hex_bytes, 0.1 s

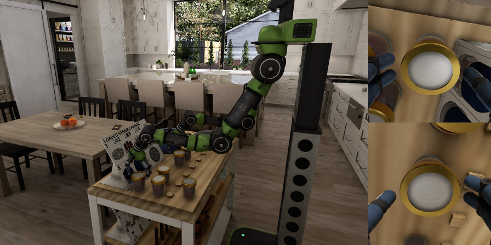R -32 612 1362, 2 100 0, 99 -2 -10, 84, tips 0 -51 146, 12 50 146, -12 50 146. L -235 611 1085, 2 100 0, -95 2 32, 84, tips 0 51 146, 12 -50 146, -12 -50 146. Base. Camera 1516, 0 29 96, 100 0 0

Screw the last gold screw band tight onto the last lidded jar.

80080080080080080077A80086680080079A8008007A680080080080080080080077C8007A680080086680080085A800800800800
